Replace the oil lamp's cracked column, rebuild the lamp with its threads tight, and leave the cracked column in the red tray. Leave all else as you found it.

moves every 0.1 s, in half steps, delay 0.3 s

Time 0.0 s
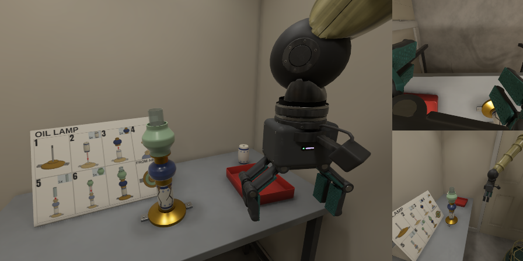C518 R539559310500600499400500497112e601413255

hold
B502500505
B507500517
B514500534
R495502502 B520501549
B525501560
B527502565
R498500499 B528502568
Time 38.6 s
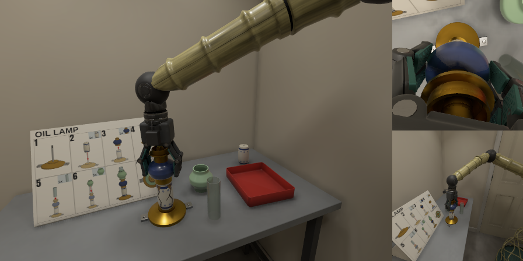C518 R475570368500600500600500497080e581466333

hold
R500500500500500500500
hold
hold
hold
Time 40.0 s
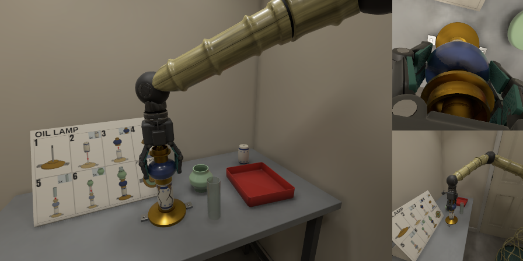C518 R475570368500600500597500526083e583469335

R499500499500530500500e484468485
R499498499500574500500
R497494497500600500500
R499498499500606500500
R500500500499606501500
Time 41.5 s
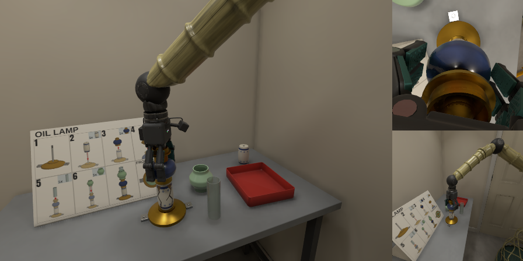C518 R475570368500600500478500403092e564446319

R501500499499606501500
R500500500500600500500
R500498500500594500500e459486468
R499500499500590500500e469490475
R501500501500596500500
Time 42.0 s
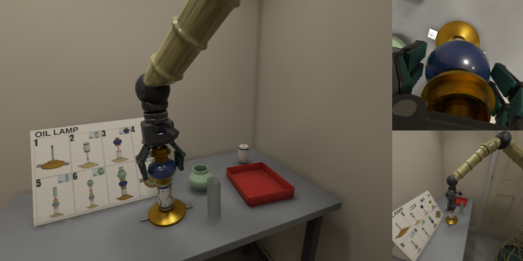C518 R475570368500600500406500466092e551439309

R500500500500602500500
R499498499500606500500
R500500497500606500500e451498458
R501500499500606500500
R501500501500602500500
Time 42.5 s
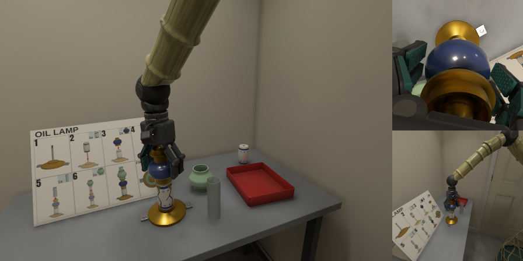C518 R475570368500600500416500555092e539436299

R500498500500596500500e465504471
R499500499500588500500e488500489
R501500501501558501500
R500500500501522501500
R500500497500504500500
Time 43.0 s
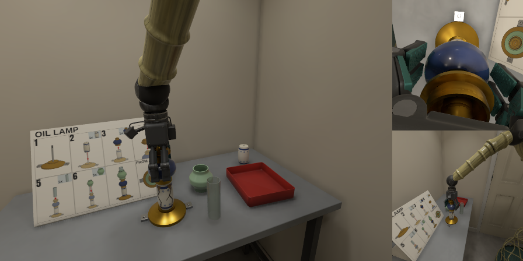C518 R475570368500600500498500600092e526436289

R500500497500500500483
hold
hold
hold
R500500500500496500500
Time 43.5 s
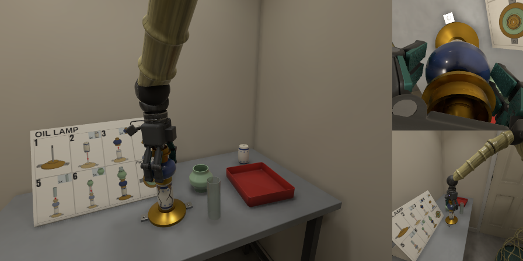C518 R475570368500600500524500597092e525436288

R500500500499462499492
R500500500499422499500e543496536
R500500500500400500500
R500500500500394500500
R500500500500394500500e560504549
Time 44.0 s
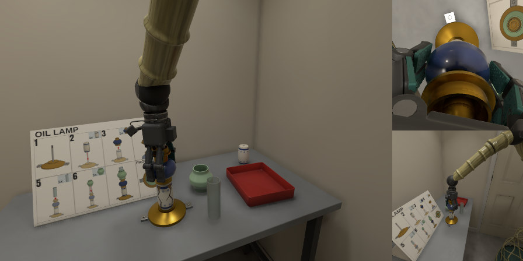C518 R475570368500600500513500599081e527436289

R500500500500394500500
R500498500500394500500
R500498500500394500500
R499498499500396500500e558518550
R499498499499394499500
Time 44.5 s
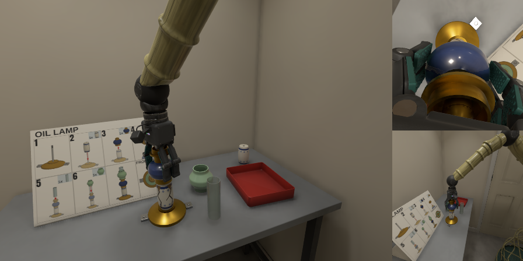C518 R475570368501600500425500566081e541436301

R500498500499394499500
R499498501499394499500
R497498500499394499500
R497498500501394499500e544532537
R497498500501394499500
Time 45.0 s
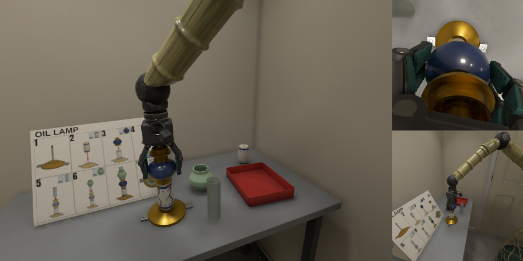C518 R475570368500600501404500473081e556440313

R497498500501394499500
R497498500501396499500e535534529
R497498500501394499500
R499498499501394501500
R497498500501394501500e532534524
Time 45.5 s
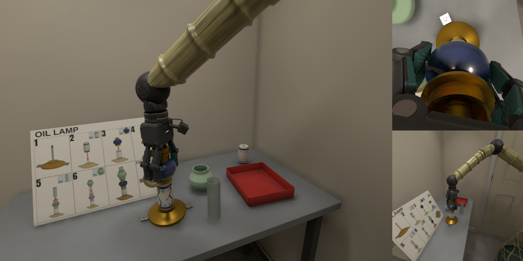C518 R475570368500600500471500404081e568449322

R499498499501394501500
R499498499501394501500
R499496499501394501500e525532520
R499496499501394501500
R499496499501394501500e522534517
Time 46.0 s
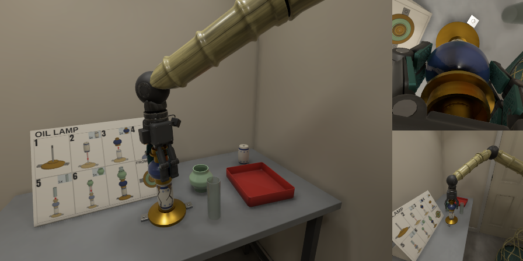C518 R475570368501600500565499424081e576459329

R499496499501398501500
R499496499500430500500
R499496499500472500500
hold
hold
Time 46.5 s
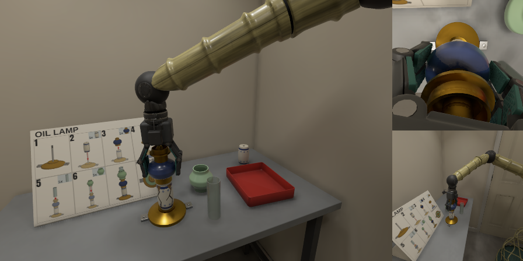C518 R475570368501600500599499512081e582467334

R500498500500500500500
hold
hold
hold
R500500500
hold
hold
hold
R500500500500500500512
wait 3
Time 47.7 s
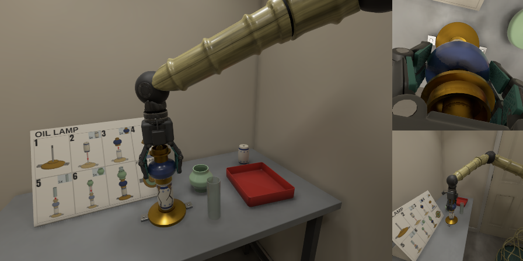C518 R475570368501600500597499525081e582468334

R499498499500504500500
R499498499500538500500
R499498499500578500500e488476489
R499496499499600501500
R499498499499604501500e482468484
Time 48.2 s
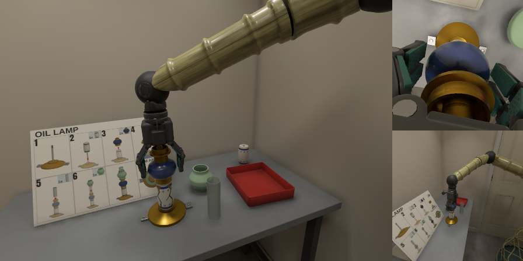C518 R475570368500600500598500520093e582468334

R500500500500606500500
R500500500500606500500e478466480
R500498497500606500500
R501498499500606500500e475466477
R500498500500606500500
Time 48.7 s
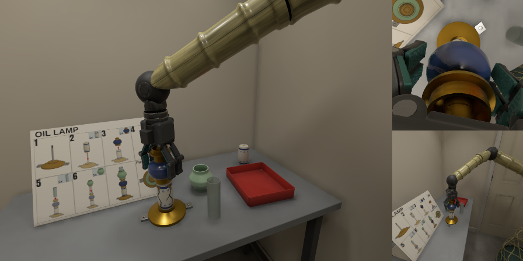C518 R475570368500600500574500433093e578460330

R500500500500606500500
R499500499500606500500e465466471
R499500499500606500500
R501498501500606500500
R500498500499606501500e460470467
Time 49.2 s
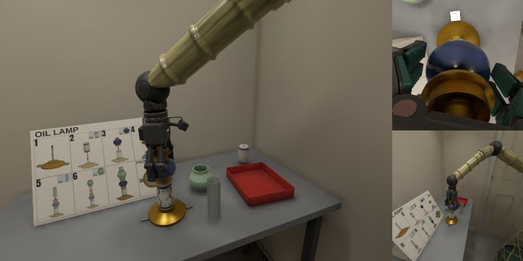C518 R475570368500600500484500401093e569450324

R499498499499606501500
R500500500500606500500e456476465
R500500500500604500500
R500500497500606500500
R500500500500606500500
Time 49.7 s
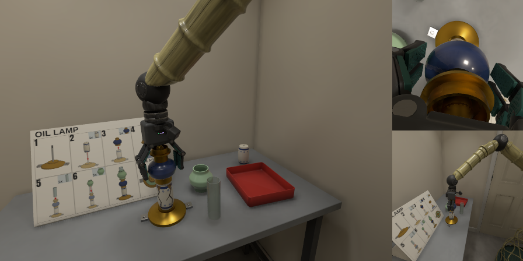C518 R475570368500600500408500461093e558442315

R500498500500606500500e448486459
R500500500500604500500
R500500500500604500500
R499500499500604500500
R499500499500606500500e447498457
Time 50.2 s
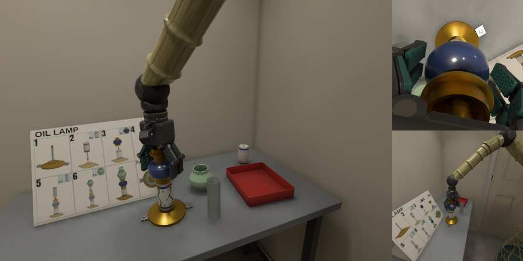C518 R475570368500600500417500557093e545437304

R500498500500606500500
R503498500500604500500
R501500499500570500500
R499500499500526500500
hold
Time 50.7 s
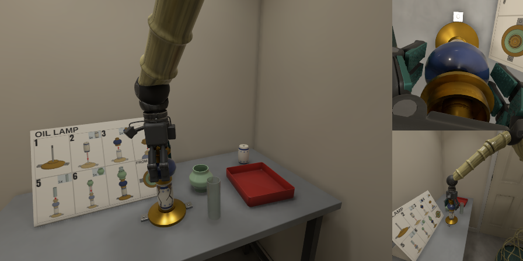C518 R475570368500600500503500600093e530436292

R501500501500500500482
hold
hold
hold
hold
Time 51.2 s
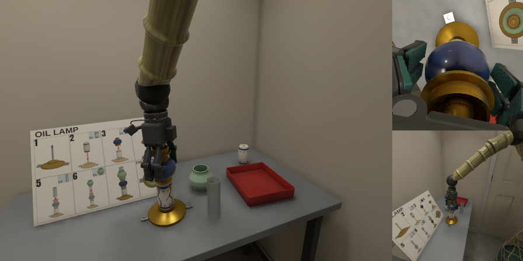C518 R475570368500600500524500597090e525436288

hold
R500500500500460500493e544494535
R500500500500422500504
R500498500501410501500e560496547
R500498500501410501500
R500496500500408500500
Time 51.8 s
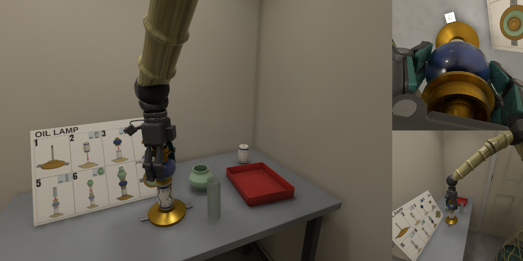C518 R475570368501600500513500599080e529436291

R500496500500408500500
R500494500500408500500
R500494500500410500500
R499494501500410500500
R499492501500410500500
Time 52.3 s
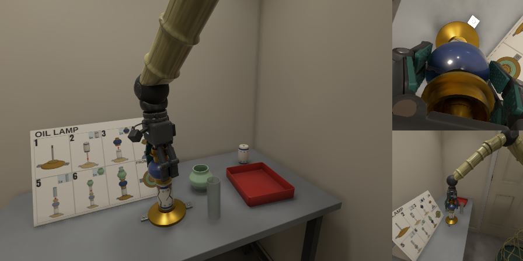C518 R475570368501600500434500575080e542436301

R499492501500410500500
R499490501500410500500
R499490501500410500500
R499488501500408500500e546522536
R497488500500402500500e547528537
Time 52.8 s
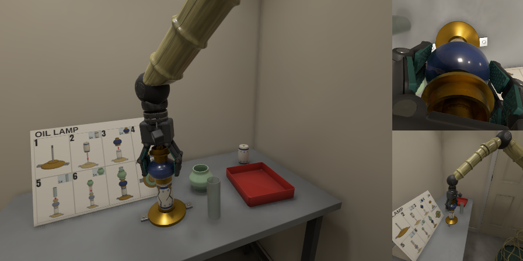C518 R475570368500600500400500499080e554439310

R497488500500398500500e546530536
R497488500500396500500e543530533
R497488500500394500500e541530532
R497490500501394501500e538532529
R497490500501394501500e535532527
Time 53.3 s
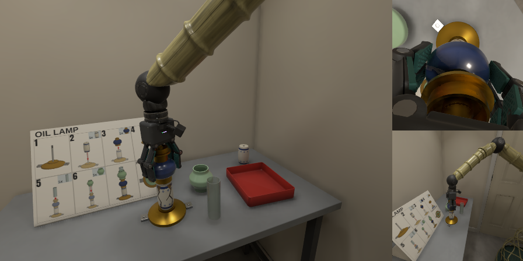C518 R475570368501600500439500421080e565446320

R497490500500394500500e534534525
R497490500500394500500e531532523
R496490499501394501500e529532521
R497490497500394500500e528534520
R499488499500396500500
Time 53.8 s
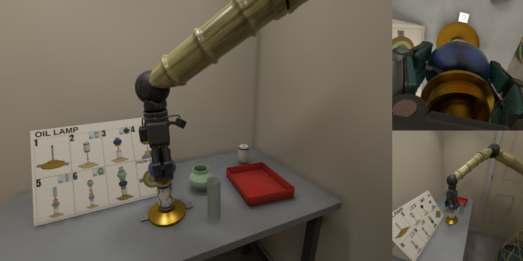C518 R475570368501600500534500406080e575456328

R499490499500394500500
R500498497500394500500e521532516
R499500499500402500500
R500500500500438500500
R499496499500478500500
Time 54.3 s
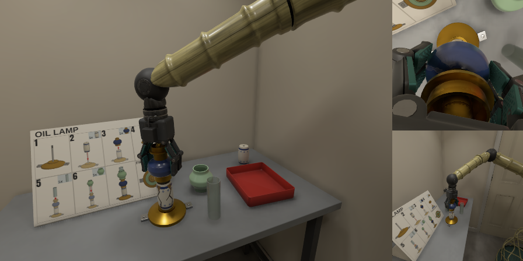C518 R475568368500600500597500477080e581464333

hold
hold
R501484499
R498470496
R487462488
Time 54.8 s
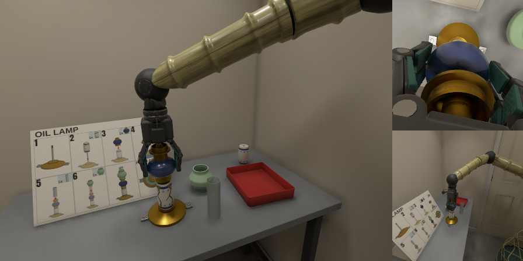C518 R475568368500600500597500525080e583468334

R471464476e481490494
R447482460
R431510448
R425538443
R428558445e430532493
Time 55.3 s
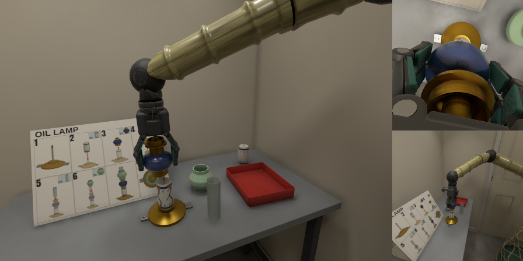C518 R472562365500600500597500525080e582465333

R440576453e438544497
R453588463e446550500
R465592473
R476590481
R488578489
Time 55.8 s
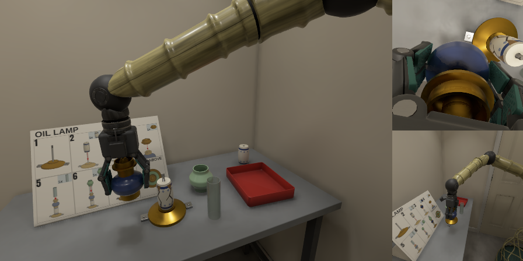C518 R454574352501600500597499524080e564471331

R497564497e487540505
R501544501
R501526501
R500510500
hold
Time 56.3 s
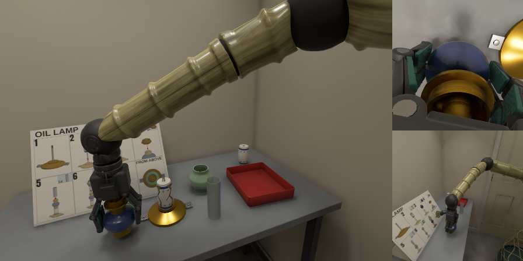C518 R448596347500600500597500525080e554484331

hold
R500500500500500500519
hold
hold
hold
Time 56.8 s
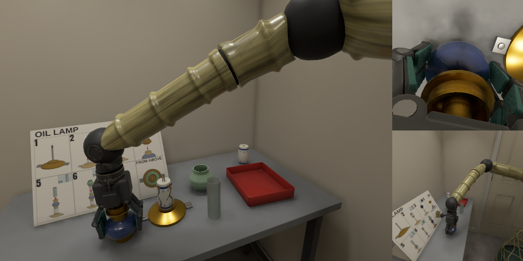C518 R448600347500600500597500524080e554486332

R500498500
R500486500
R500468500
R501442499
R501422499500500500472e517458496
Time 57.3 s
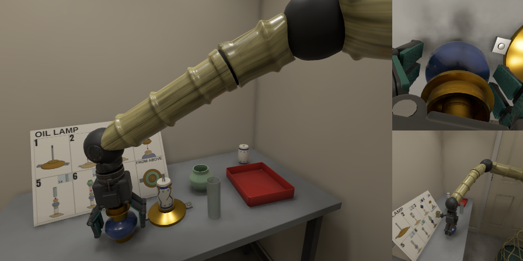C518 R448600347500600500597500524099e554486331

R500414500e520458496
R504418501e518458495
R518424513e530458497
R538432529e547466505
R562446548
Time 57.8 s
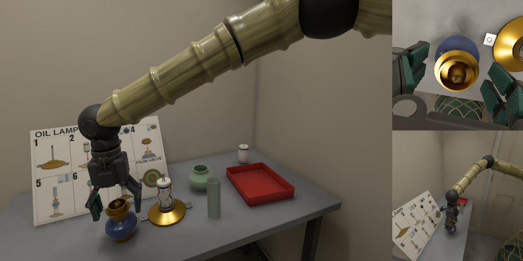C518 R448584347500600501597500525075e557477331

R578462560
R581478563
R578494560e566504517
R560516549e550518516
R543538533
